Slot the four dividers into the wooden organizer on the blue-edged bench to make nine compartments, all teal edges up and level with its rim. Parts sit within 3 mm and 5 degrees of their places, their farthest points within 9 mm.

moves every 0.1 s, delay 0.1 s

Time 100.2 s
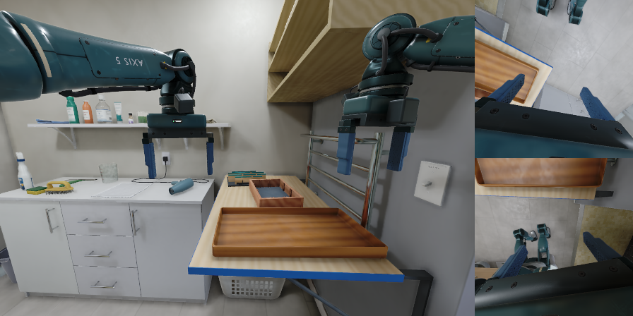C510 R563520323501600500597499523110e602495267 L470525336500600500402500479110e442493270 E487510

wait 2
B501502497
B503504494
B504506492
B505508490
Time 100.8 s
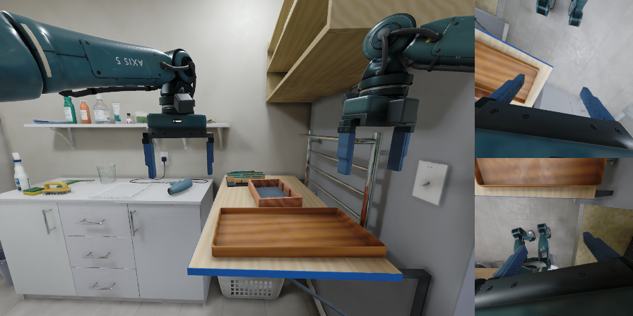C510 R563520323501600500597499523110e602495267 L470525336500600500402500479110e442493270 E487510

B506510487
B508512484
B510514481
B511516479
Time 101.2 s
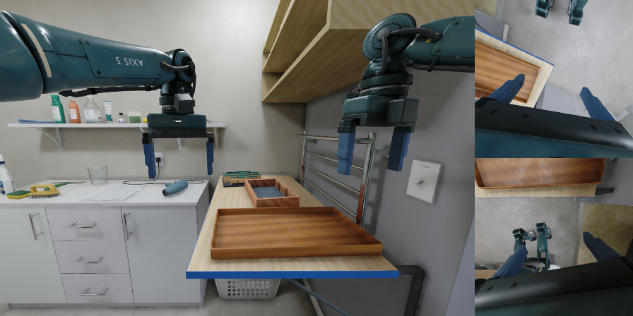C510 R563520323501600500597499523110e603495268 L470525336500600500402500479110e442493269 E487510

B512517477
B513519474
B514521472
B515523469
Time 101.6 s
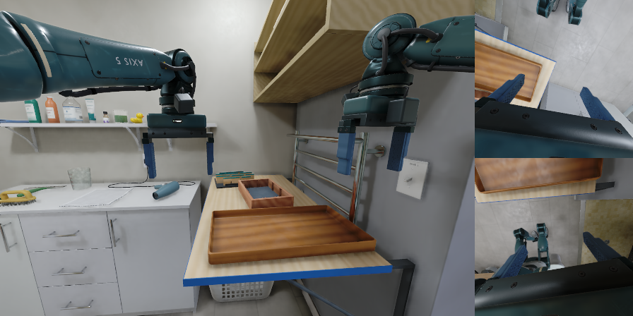C510 R563520323501600500597499523110e602495267 L470525336500600500402500479110e441493270 E487510

B516524467
B517525465
B519527463
B520529461
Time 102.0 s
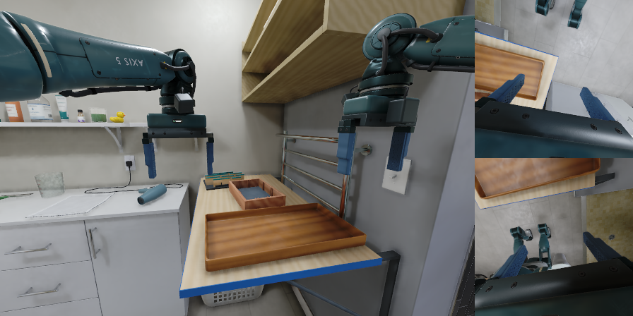C510 R563520323501600500597499523110e602495267 L470525336500600500402500479110e441493270 E487510

B521530459
B522532457
B523533456
B524533454
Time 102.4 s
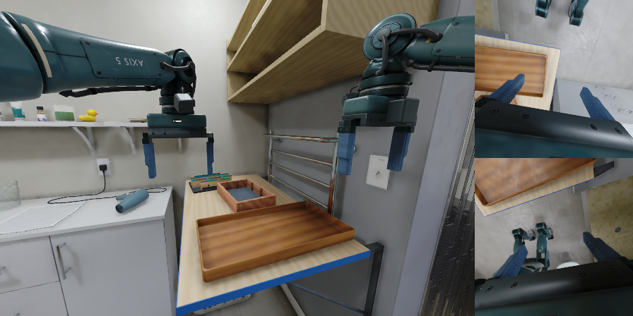C510 R563520323501600500597499523110e602495267 L470525336500600500402500479110e442493270 E487510

B524534452
B525535452
B526537450
B527538449
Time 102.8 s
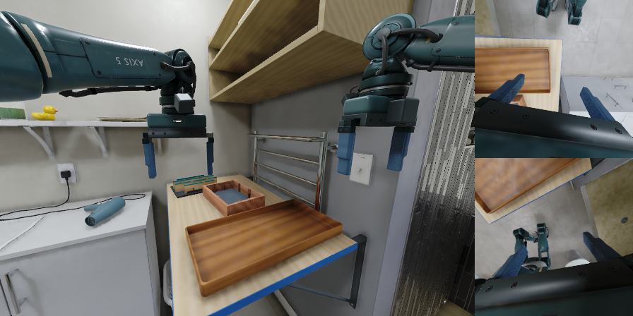C510 R563520323501600500597499523110e602495267 L470525336500600500402500479110e442493270 E487510

B527538448
B527538447
B527539446
B528540445
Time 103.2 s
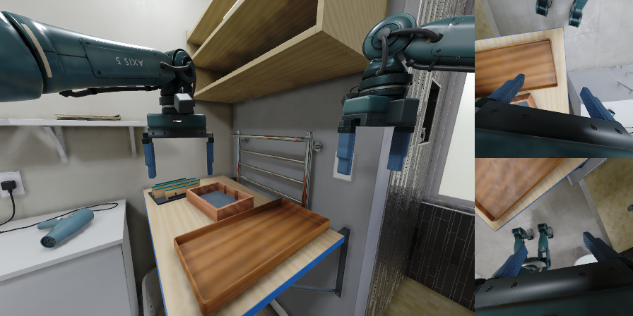C510 R563520323501600500597499523110e602495267 L470525336500600500402500479110e442493270 E487510

B529540444
B529540445
B529540445
B529541444
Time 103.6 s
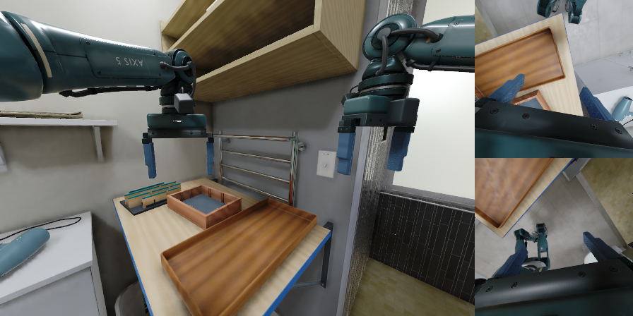C510 R563520323501600500597499523110e602495267 L470525336500600500402500479110e441493270 E487510

B529540445
B529540445
B528539445
B528540445
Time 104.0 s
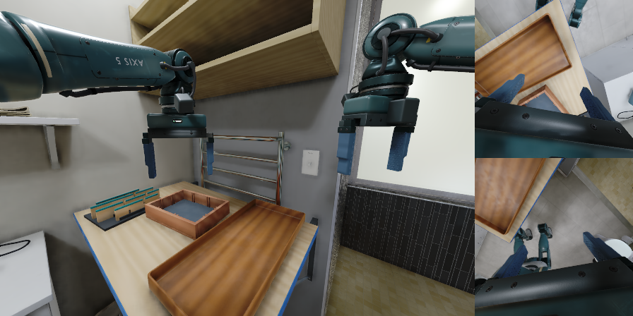C510 R563520323501600500597499523110e603495267 L470525336500600500402500479110e442493270 E487510

B528540446
B528539447
B527538447
B527537448
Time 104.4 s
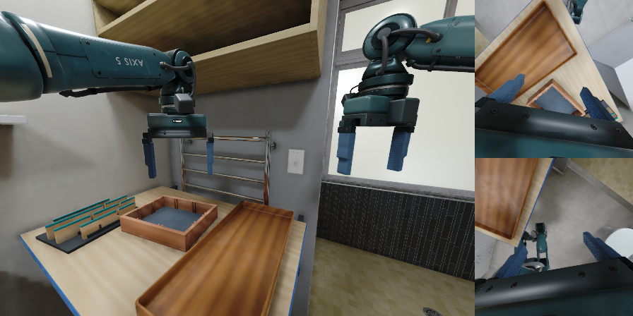C510 R563520323501600500597499523110e603495267 L470525336500600500402500479110e442493270 E487510

B526537450
B526536450
B525535451
B524534453
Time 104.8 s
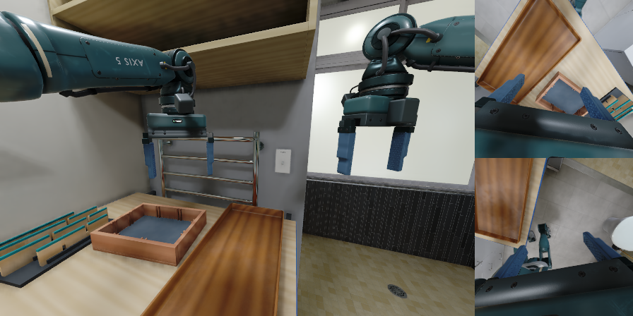C510 R563520323501600500597499523110e603495267 L470525336500600500402500479110e442493270 E487510

B523533455
B522532456
B522531457
B521530460
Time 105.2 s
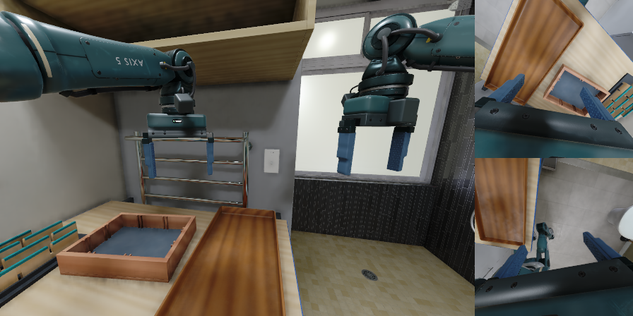C510 R563520323501600500597499523110e602495267 L470525336500600500402500479110e442493270 E487510

B519528462
B518527463
B517525466
B517524468
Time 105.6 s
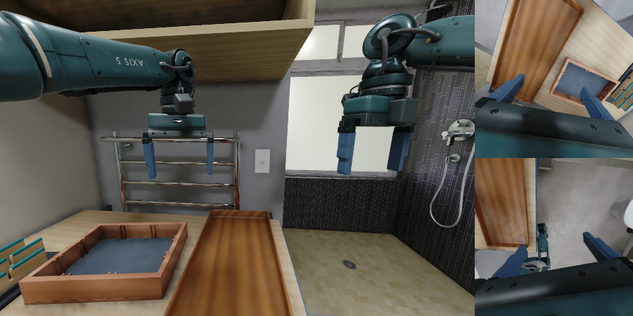C510 R563520323501600500597499523110e603495268 L470525336500600500402500479110e442493269 E487510

B515523470
B514521472
B513519474
B512517476
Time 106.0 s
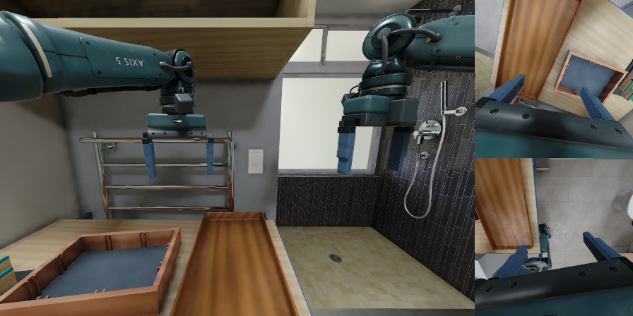C510 R563520323501600500597499523110e602495267 L470525336500600500402500479110e442493270 E487510

B510515479
B508513483
B507511485
B506509487
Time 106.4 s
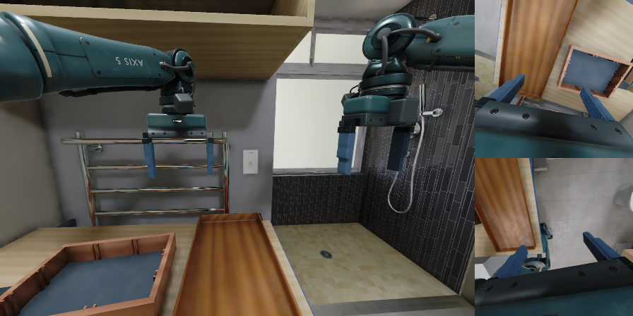C510 R563520323501600500597499523110e602495267 L470525336500600500402500479110e442493270 E487510

B505508490
B504506493
B502503496
hold
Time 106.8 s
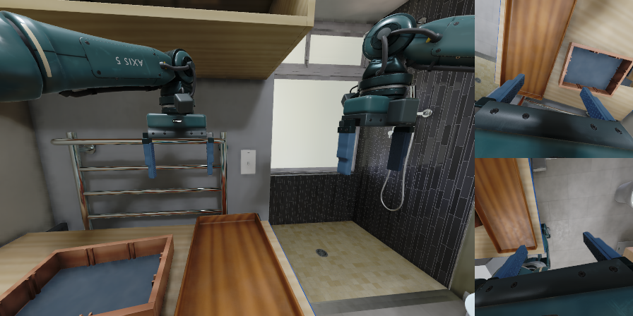C510 R563520323501600500597499523110e603495267 L470525336500600500402500479110e442493270 E487510

hold
hold
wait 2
E501500
E514504
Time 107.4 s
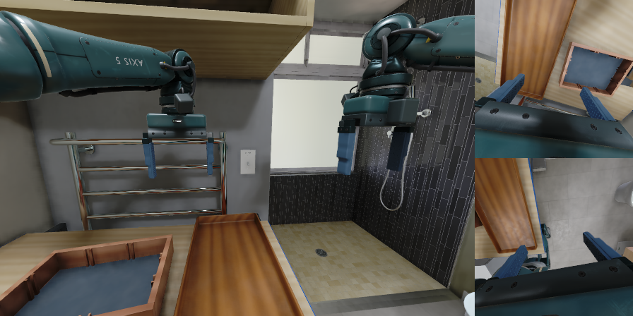C510 R563520323501600500597499523110e602495267 L470525336500600500402500479110e442493270 E487510

E540512
E574523
E607533
E631540
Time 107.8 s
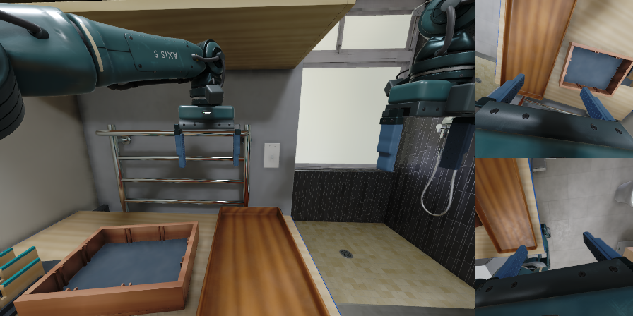C515 R584518305501600500600499498110e609493240 L498523340500600500400500503110e454491283 E501515

E642544
E641544
E626539
E599530
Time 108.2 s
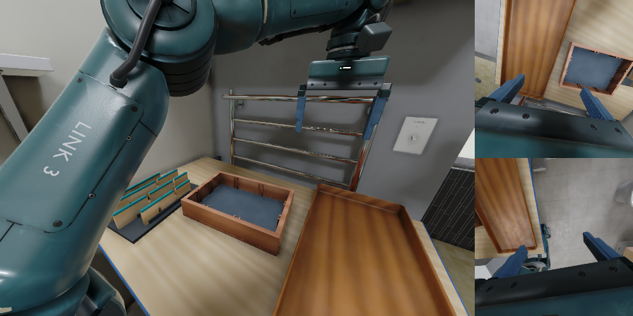C525 R613514245500600500582499443110e598489178 L561519322500600500419500559110e493487300 E535525

E563519
hold
hold
hold
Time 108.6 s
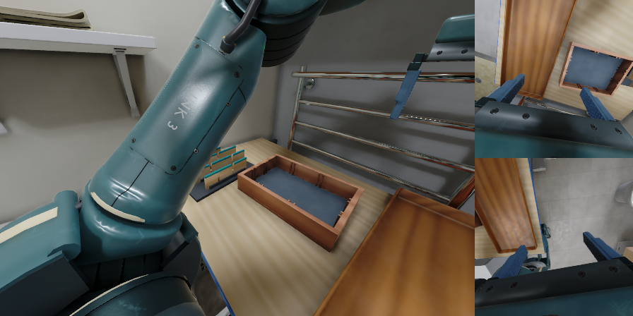C529 R614512220500600499568499427110e585488158 L580518307500600500433500575110e509486300 E548529

hold
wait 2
L495500504500495500460
L490500510500489500460e489498512
L490500523500479500460e491501516
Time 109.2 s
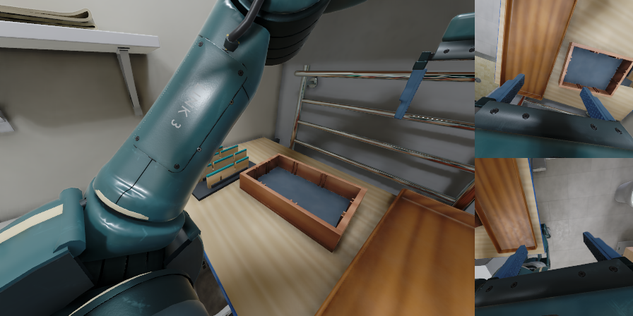C529 R614512220500600500568499426110e585488158 L578517309500600500428500570099e507485302 E548529

L492501535500469500460e496507518
L490501545500460500460e496509521
L484500549500454500460e493509522
L478499550500452500464e488507523
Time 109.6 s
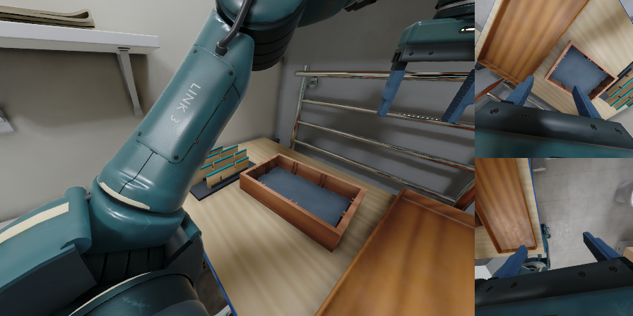C529 R614512220500600499568499426110e585488158 L574518324500600500405500530067e504488310 E548529

L474500548500452500500e484505521
L469501546501452500500e478503522
L463501543501452501500e472501521
L457506541500452500500e463501525
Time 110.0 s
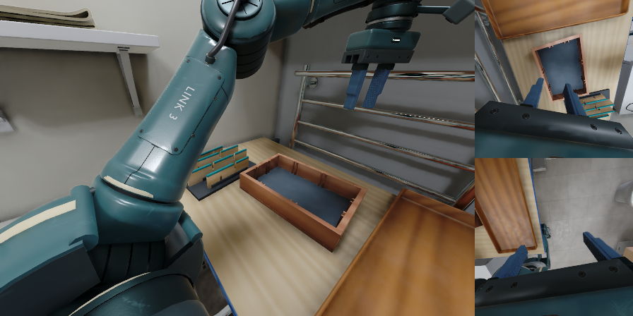C529 R614512220500600500568499426110e585487158 L563518344500600500408500460036e495490320 E548529

L453514539500453500500e455503525
L448525537501452500500e447508527
L443534535501452501500e440515528
L437543532500452500500e435525529
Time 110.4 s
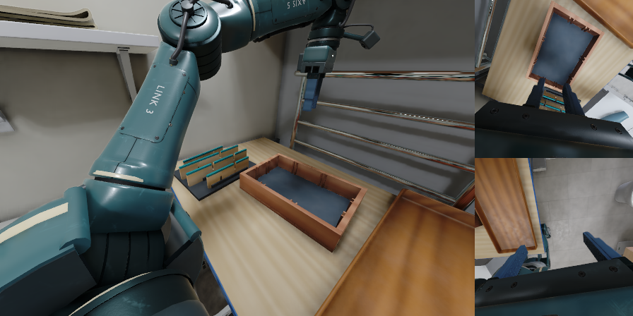C529 R614512220500600500568499426110e585487158 L542525361500600501456500410036e473493332 E548529

L432547530500452500500e432536527
L427549528500452500500e431544521
L424548526500452500500e432549513
L428544521500457500500e440551505
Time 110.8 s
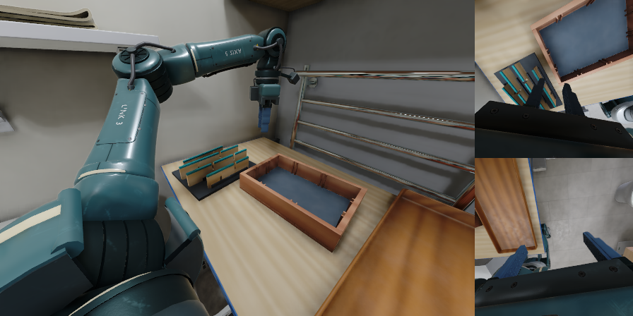C529 R614512220500600500568499426110e585488158 L512545374500600500524500403036e444511340 E548529

L436537516500464501500e451547499
L455525511499476501500e468536497
L472515506499485501500e482524498
L486507503500493501500
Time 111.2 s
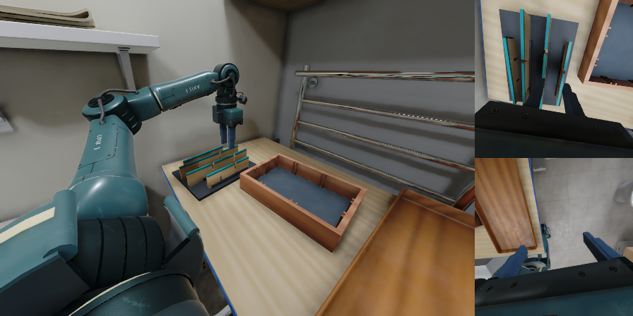C529 R614512220500600499568499426110e585488158 L489559380501600500565499424036e429527340 E548529

hold
hold
hold
L498507501500500500486
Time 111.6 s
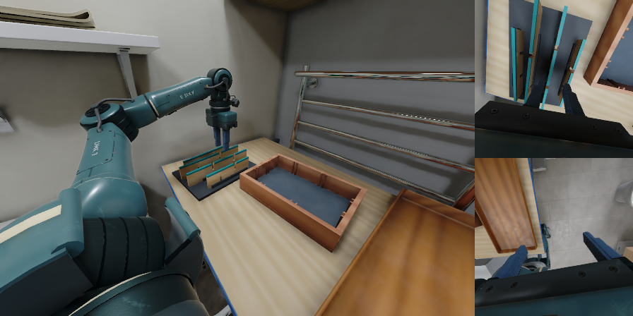C529 R614513220500600499568499426110e585488158 L487560380500600500568500426036e428528340 E548529

L496516501
L495528501
L496534501
L498533500
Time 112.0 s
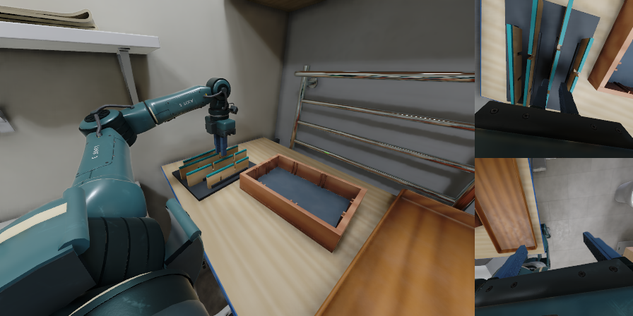C529 R614512220500600499568499426110e585488158 L485572381500600500568500427022e425533339 E548529

L499527500
L500518500
L500511500
L500505500
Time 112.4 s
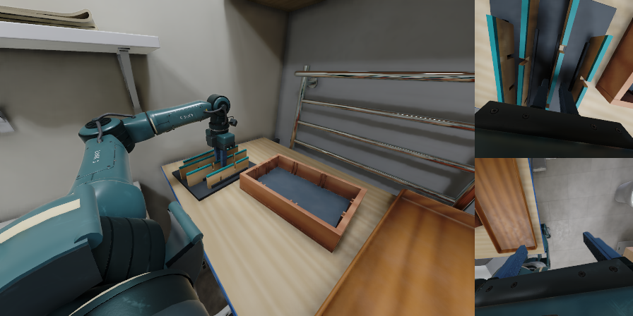C529 R614513220500600499568499426110e585488158 L485579381500600500568500427022e424536339 E548529

L500502500
hold
L500500500500500499478
hold
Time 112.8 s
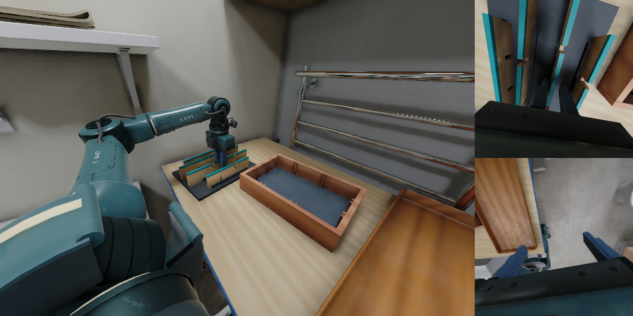C529 R614513220500600499568499426110e585488158 L485580381500600500568500427019e423536339 E548529

hold
hold
hold
hold
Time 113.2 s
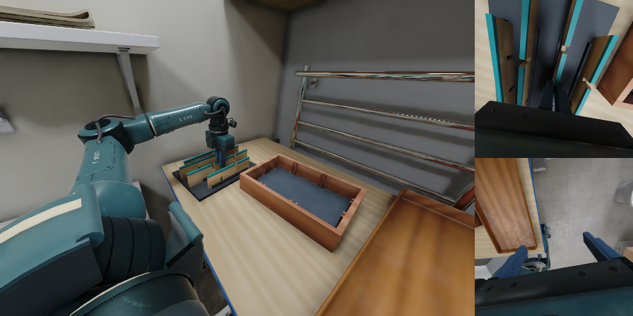C529 R614513220500600499568499426110e585488158 L485580381500600500568500427006e423536339 E548529

hold
hold
hold
hold
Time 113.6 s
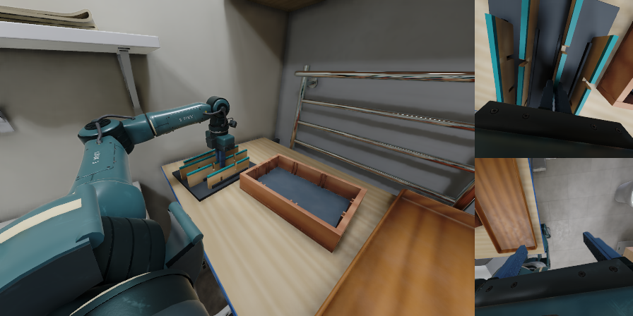C529 R614513220500600499568499426110e585488158 L485580381500600500568500427006e423536339 E548529

hold
hold
hold
hold
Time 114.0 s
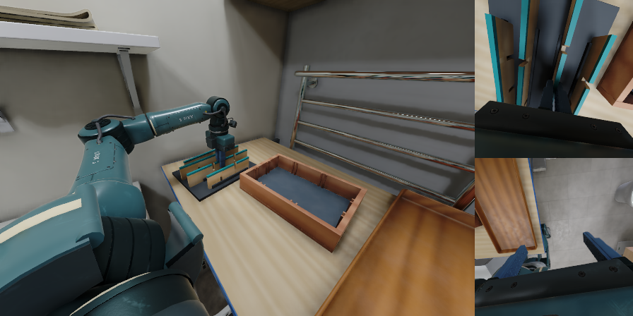C529 R614513220500600499568499426110e585488158 L485580381500600500568500427006e423536339 E548529

hold
hold
hold
L500493500
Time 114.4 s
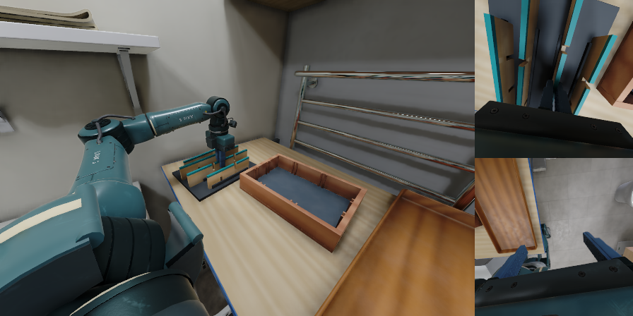C529 R614513220500600499568499426110e585488158 L485580381500600500568500427006e423536339 E548529

L500485500
L501472500
L502464499500499501500
L508465494500494501500
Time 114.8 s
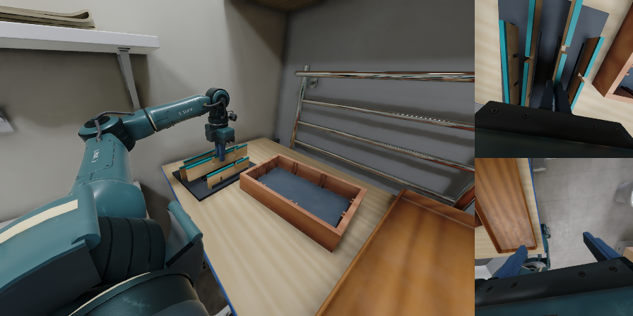C529 R614513220500600499568499426110e585488158 L485569381500600500568500427006e425533339 E548529

L516472489500487500500
L528482481500478500500
L538492474500470500500
L546497468500464500500
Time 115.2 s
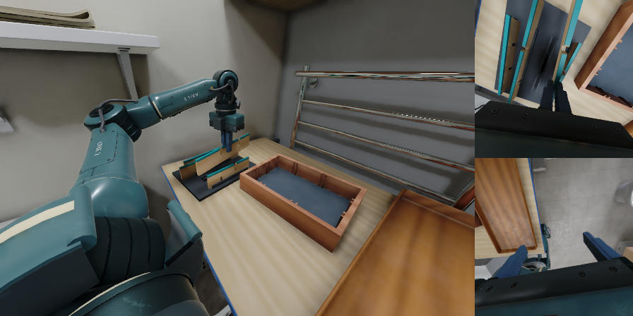C529 R614512220500600499568499426110e585488158 L496561373500600500587500450006e431527341 E548529

L550499465500460500500e527477505
L552500464500458500500e532474504
L552500464500458499500e535473502
L551500464500459499500
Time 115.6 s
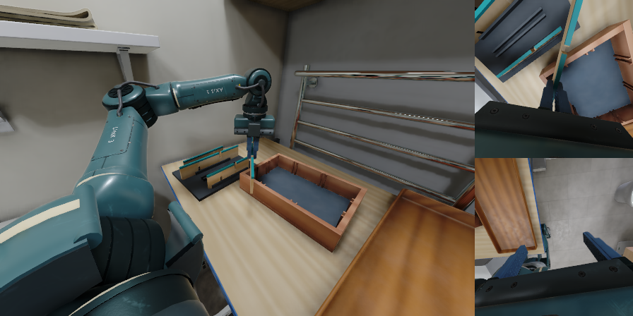C529 R614512220500600499568499426110e585488158 L517561358500600500600500507006e444516343 E548529

L550500465500459499500
L545501469500463500500
L539502474500469500500
L527502482500478499500
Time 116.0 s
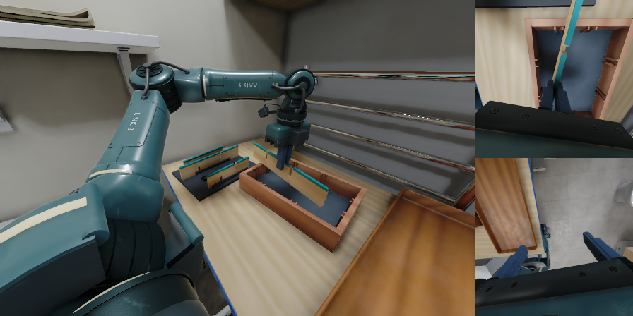C529 R614512220500600499568499426110e585488158 L536561345499600500582501557006e462508342 E548529

L516502489500486499500
L507501495
hold
hold
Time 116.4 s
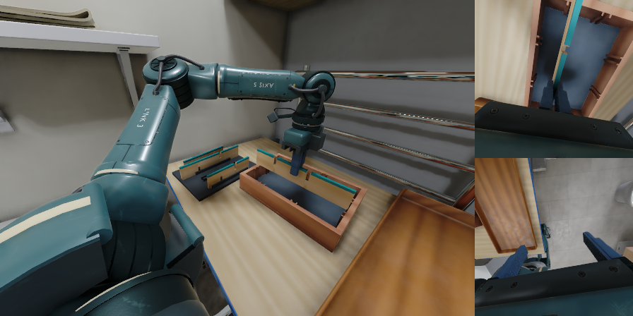C529 R614512220500600499568499426110e585488158 L541562342500600500575500567006e466506341 E548529

hold
L500503501
L500506501
L499509500
L499510500e499500500
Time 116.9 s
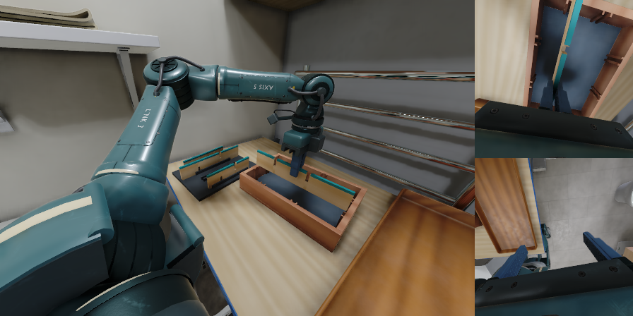C529 R614512220500600499568499426110e585488158 L541564342500600500575500566006e465507342 E548529

L499510500
L500509500
L500509500
L500511500
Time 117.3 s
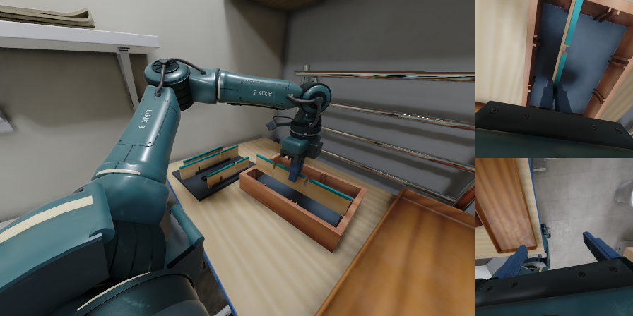C529 R614512220500600499568499426110e585488158 L541568342500600500575500566006e466508342 E548529

L500515500
L500520500
L500523500
L499523500
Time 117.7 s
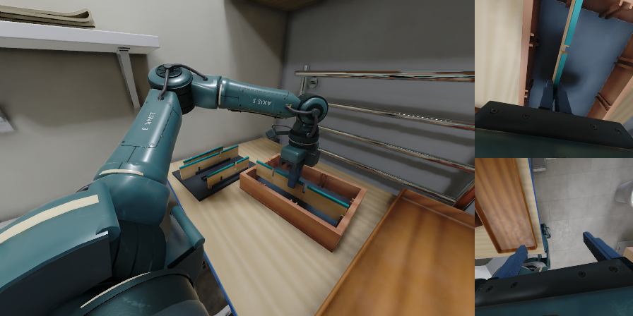C529 R614512220500600499568499426110e585488158 L541576342500600500575500566006e466510344 E548529

L499519500
L500514500
L500509500500500500500
L500508500
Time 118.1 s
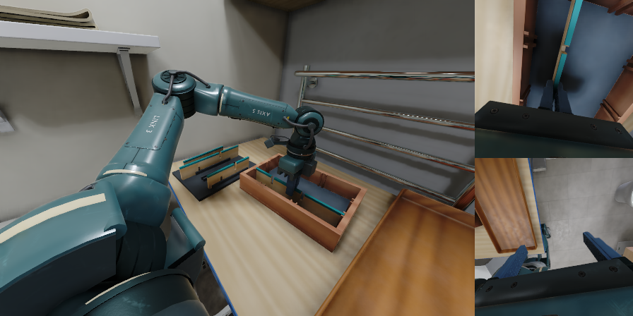C529 R614512220500600500568499426110e585488158 L541580342501600500575499567006e467512345 E548529

hold
hold
L500505500499500500510
L500501500499500500512
hold
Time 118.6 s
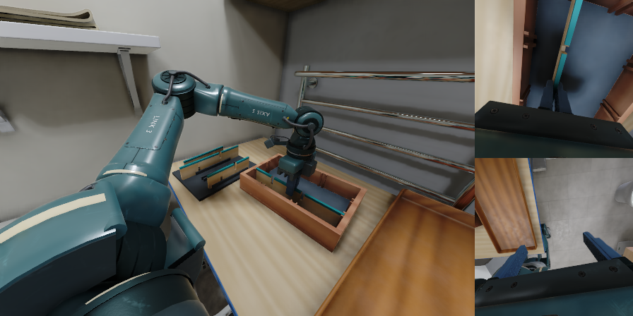C529 R614512220500600499568499426110e585488158 L541581342500600500575500567016e466512344 E548529

L500498499500500500500
hold
L501498500
L501493500
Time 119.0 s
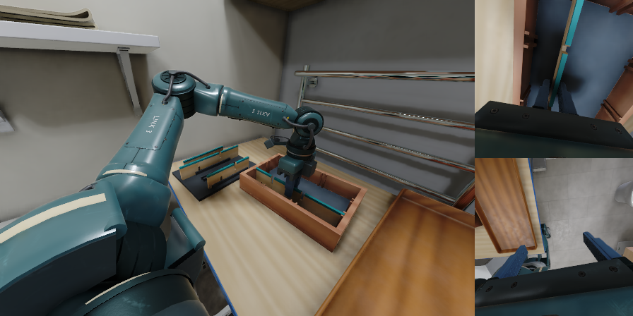C529 R614512220500600499568499426110e585487158 L541580342500600500575500567018e466512344 E548529

L500486500500500500518
L499474502500502500500
L496465505500505500500
L490465510500512500500
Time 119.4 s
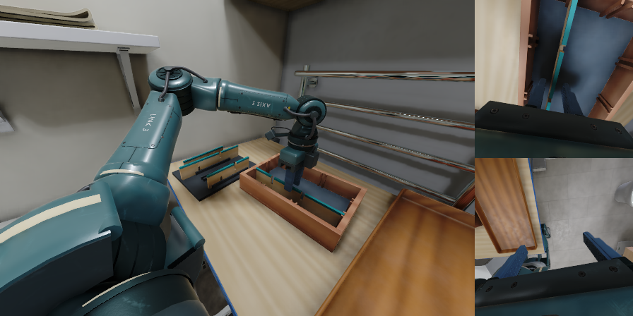C529 R614512220500600499568499426110e585488158 L540570343500600500577500564036e465510343 E548529

L483468517500522500500e483496497
L474478526500533500500
L466488531500540500500
L458496533500545501500
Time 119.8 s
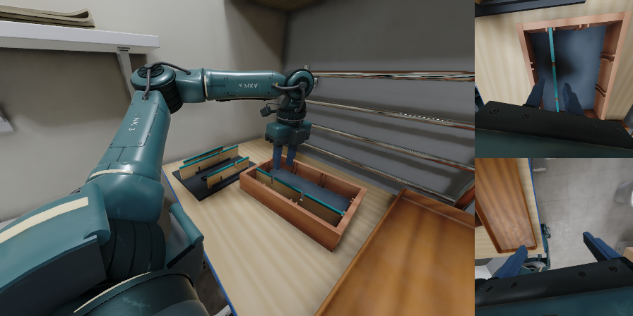C529 R614512220500600500568499426110e585487158 L529560353501600500597499525036e455511343 E548529

L454499533500547501500
L450500532500549500500
L449501530500548500500e463521496
L453501525500541501500
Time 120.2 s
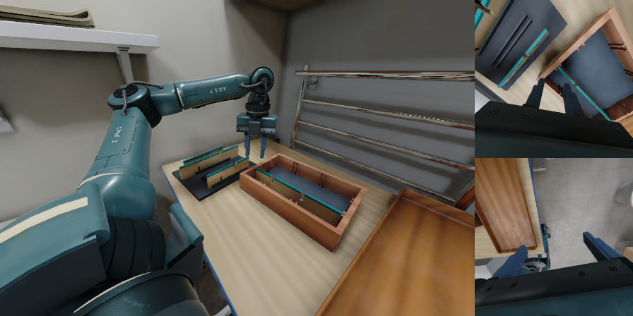C529 R614512220500600499568499426110e585488158 L506560367500600500587500451036e439522343 E548529

L459500520501535501500
L471500514501525500500
L481500509500516500500
L491500504
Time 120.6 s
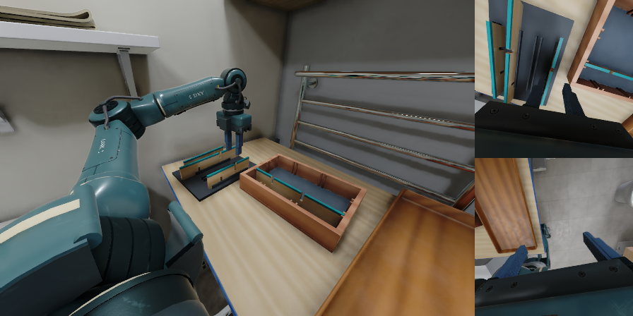C529 R614513220500600499568499426110e585488158 L496560373501600500569500427036e431528341 E548529

hold
hold
hold
L499508498500500500486
L498517496
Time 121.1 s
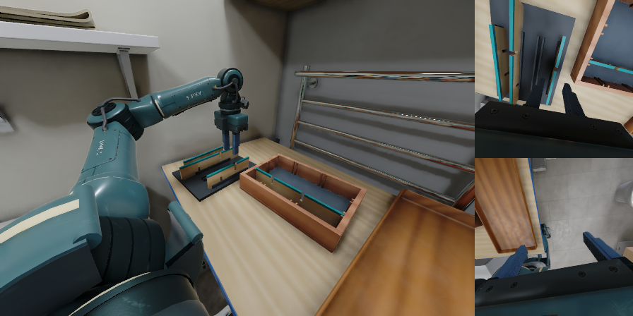C529 R614513220500600499568499426110e585488158 L495561373500600500568500426034e430528341 E548529

L497527496
L498533497
L498533498
L499529499
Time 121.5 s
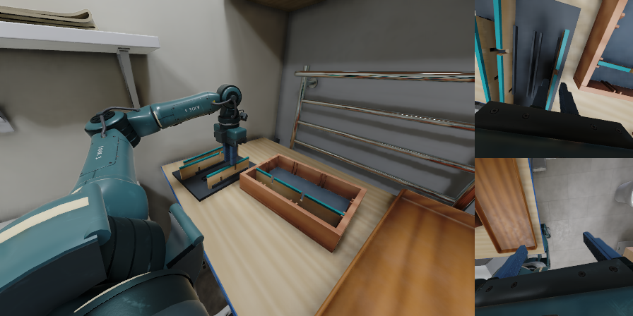C529 R614513220500600499568499426110e585488158 L494574371500600500568500426022e427534340 E548529

L500519500
L500511500
L500505500
hold
